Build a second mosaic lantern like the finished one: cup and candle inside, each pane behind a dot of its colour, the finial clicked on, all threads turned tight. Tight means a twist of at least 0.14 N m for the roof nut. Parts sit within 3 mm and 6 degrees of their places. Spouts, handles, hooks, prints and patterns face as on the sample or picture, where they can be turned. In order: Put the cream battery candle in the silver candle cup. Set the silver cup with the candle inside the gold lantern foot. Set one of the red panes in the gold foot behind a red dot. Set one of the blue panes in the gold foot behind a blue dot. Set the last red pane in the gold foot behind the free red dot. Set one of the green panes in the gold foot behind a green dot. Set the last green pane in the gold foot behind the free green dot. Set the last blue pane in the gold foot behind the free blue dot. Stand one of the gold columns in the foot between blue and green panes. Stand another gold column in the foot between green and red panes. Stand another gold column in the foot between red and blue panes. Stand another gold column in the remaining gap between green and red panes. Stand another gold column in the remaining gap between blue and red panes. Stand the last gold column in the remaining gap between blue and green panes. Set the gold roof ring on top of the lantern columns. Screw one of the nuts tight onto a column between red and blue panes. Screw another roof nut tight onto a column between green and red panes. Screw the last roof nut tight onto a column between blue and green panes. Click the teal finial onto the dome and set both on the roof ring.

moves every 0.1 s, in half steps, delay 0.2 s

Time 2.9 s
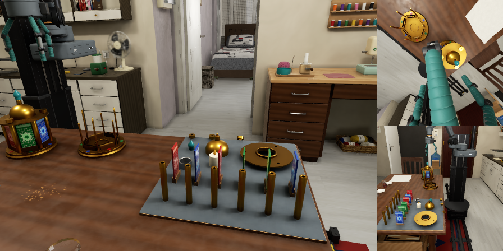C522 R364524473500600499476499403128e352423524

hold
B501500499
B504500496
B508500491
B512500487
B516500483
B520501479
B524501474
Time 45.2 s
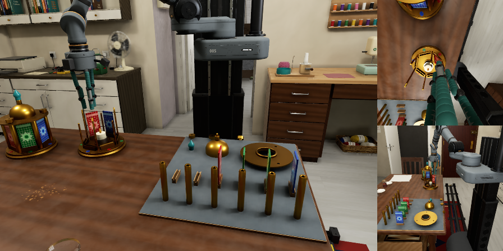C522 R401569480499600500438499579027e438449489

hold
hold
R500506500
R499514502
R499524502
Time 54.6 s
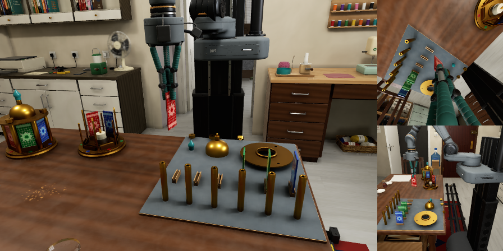C522 R478544421500600499412501547008e497427457

R405480552502518501500e444494546
R402484553500518500500
R403488556500520500500
R403490556502520501500
R403496556501520503500
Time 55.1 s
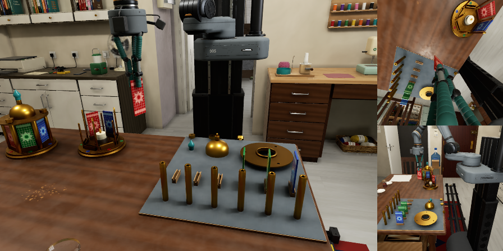C522 R452539436500600499422501562008e482426469

R403500556499520502500
R404508554499520502500
R408514552502518501500
R423518542502514501500
R445516530499510502500
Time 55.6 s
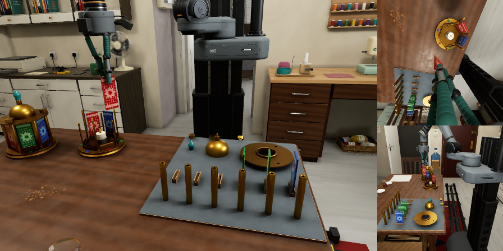C522 R427540451500600500434500575008e466430476

R472510516
hold
hold
hold
R500500500
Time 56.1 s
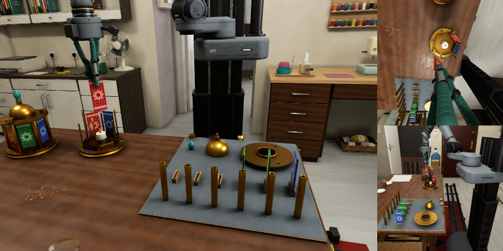C522 R419542456499600500438500578008e461432478

hold
R500510500
R501528498501500498500
R499554497502500497500
R497576498504500498500
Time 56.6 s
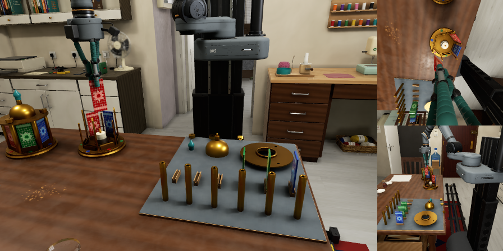C522 R419545456500600500438500578008e459434478

R497590498504500498500
R498592496502502497500
R497580498502500497500
R498562499501500498500
R498546499
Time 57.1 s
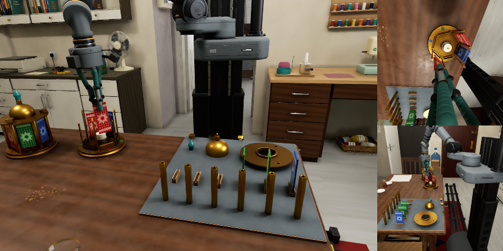C522 R419568455504600504438500578008e449448471

R500536500
R498524499
R495512497
R497506498499500502500
R502506501498500503500
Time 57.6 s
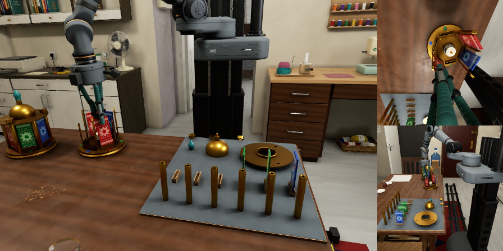C522 R418576455504600503438500579008e445454469

R505510503494500506500
R507514504494500506500
R505512503495500504500
R502506501499500502500
hold
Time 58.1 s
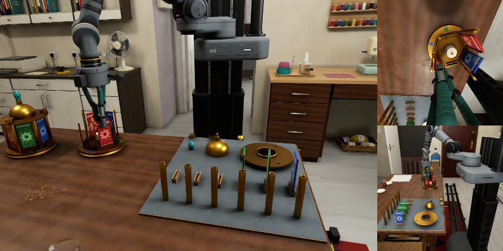C522 R419579455500600499438500579008e446454469

hold
hold
hold
hold
R501502503500500500510
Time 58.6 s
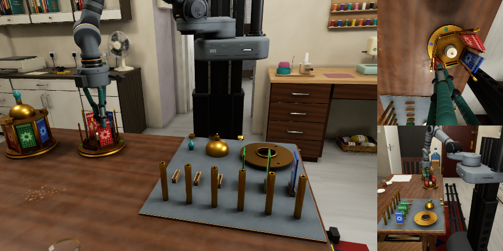C522 R419579455499600499438500579008e446454469

R499500502500500500508
hold
hold
hold
hold
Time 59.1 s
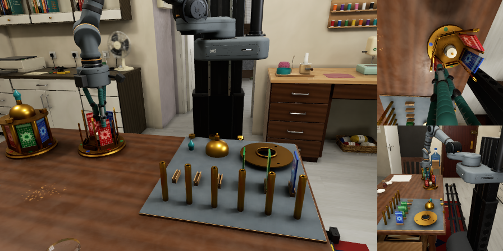C522 R419579456499600499438500579015e445454469

hold
hold
R502500501500500500511
hold
R500500500
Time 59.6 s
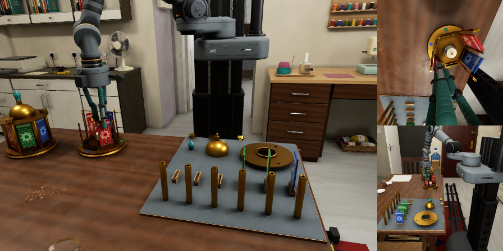C522 R419579456499600499438500579017e446454469

hold
hold
hold
R500496500500500500506
R500476500
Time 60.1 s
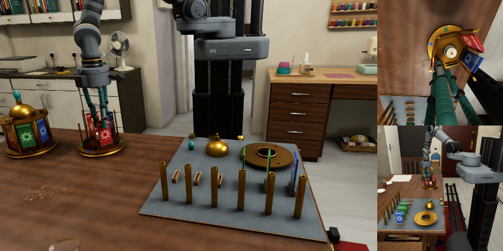C522 R419579456499600499438500579028e446454469

R500452500
R505432499
R513420494501498498500
R528420484501494498500
R546426474500492500500
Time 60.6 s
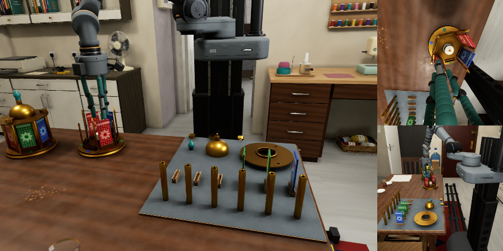C522 R420565455499600499438500578034e452444472

R571440464501488498500
R585454456501486498500
R593472451501484498500
R596484451501484498500
R597494449501484498500
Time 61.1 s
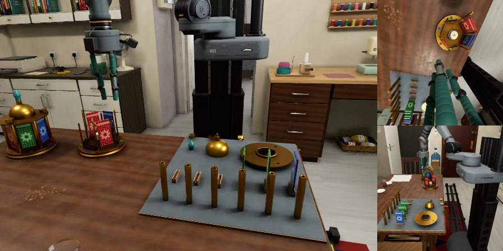C522 R439550445499600499429500571034e470431469

R597502449500484500500
R597508449500484500500
R596512451501484498500
R596516451501484498500
R596520451500482500500
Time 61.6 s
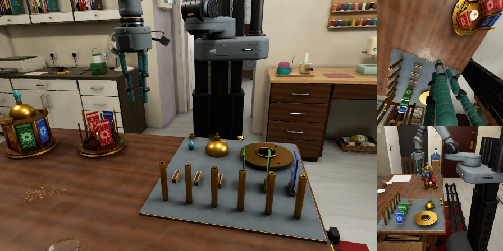C522 R465551431499600500420500559034e486429459

R594522449498482499500
R594522449498484499500
R593526451500484500500
R593528451500484500500
R593530451498484499500
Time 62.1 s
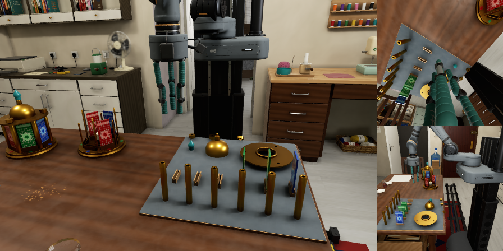C522 R490557417499600500411499546034e502433446

R593530451498484499500
R591532450499484497500
R590532452500484500500
R590534452498484499500
R589534454498486499500
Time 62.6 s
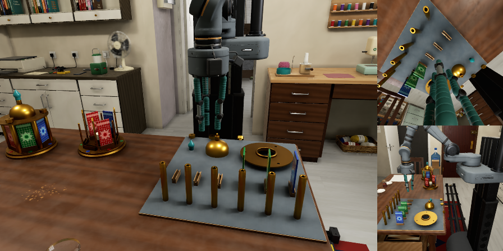C522 R515566403499600500405499532034e519441433

R572528462498488499500
R552520473498492499500
R525510485498496499500
R508502495498498499500
hold
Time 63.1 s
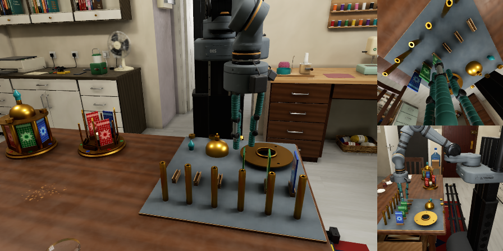C522 R532572394499600500403499523034e531449426

hold
hold
hold
R498522499
R498542499500500500466
R500546500
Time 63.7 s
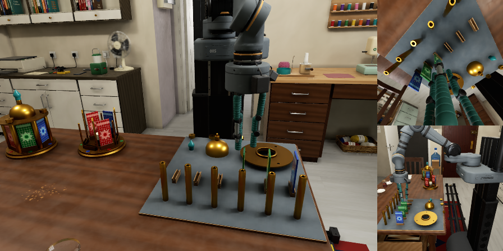C522 R532573394500600499403500523034e531450426

R501538498
R500522500
hold
hold
hold
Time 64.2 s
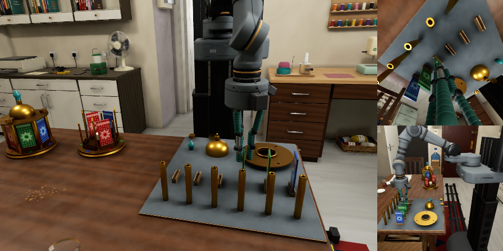C522 R532582394500600499403500523010e531456422

hold
hold
R500478500
R497456501
R490438505
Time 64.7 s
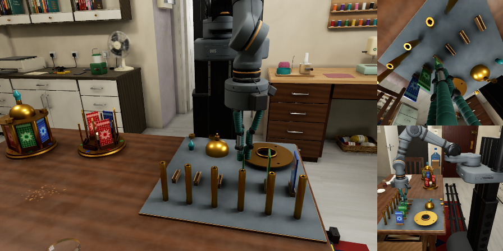C522 R532582394500600499403500523009e531454423

R478430513
R460426520500498500500
R442430530503496499500
R428440538503494499500
R418448542502492501500
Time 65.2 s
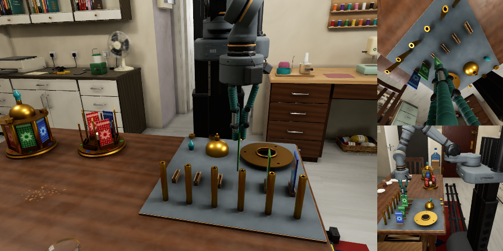C522 R525564397500600498402500521008e525440433

R412458545502492501500
R409464545503494499500
R409468545503494499500
R406472546502492501500
R406476546500492500500
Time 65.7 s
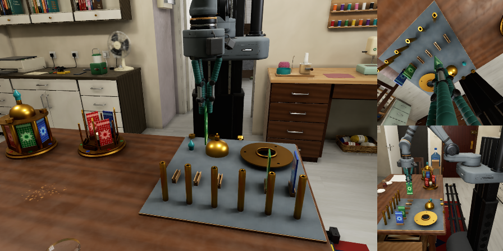C522 R503551409500600499401500515008e509430447

R408478547500494500500
R406482546502494501500
R404484547502492501500
R404484547500492500500
R405486548500492500500
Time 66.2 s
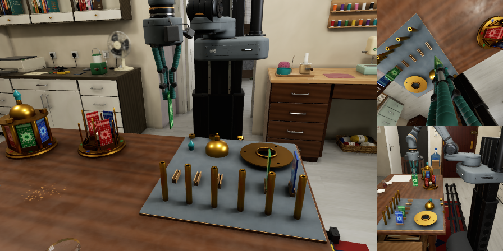C522 R477545422500600500400500508008e494427459

R405488548501492503500
R405490548501492503500
R405492545500494500500
R404492547500494500500
R403494548500492500500
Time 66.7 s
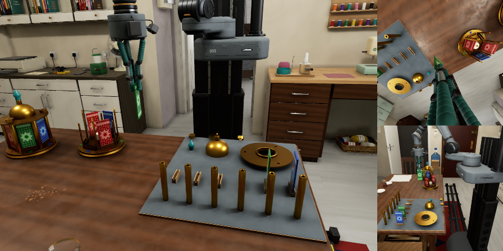C522 R452542436500600500400500501008e479427468

R405496548499492502500
R406496546501492503500
R405498545501492503500
R404500547500494500500
R403502548500494500500
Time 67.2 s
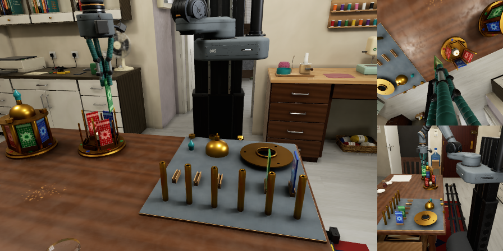C522 R426540449500600500400500493008e463431477

R403502548499492502500
R407506544499492502500
R424508536499494502500
R447508526501496503500
R473504514
